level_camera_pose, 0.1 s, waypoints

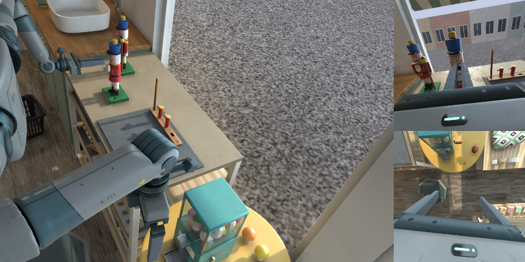R -8 685 397, 0 100 0, 33 0 -94, 128. L -341 917 1448, 87 5 50, 50 0 -87, 11. Base. Camera 1168, 11 67 74, 99 -16 0
R498671349500600500533500406128 L415729612587505550550500413011 B500500500

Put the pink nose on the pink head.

L415728616586502550550500414000
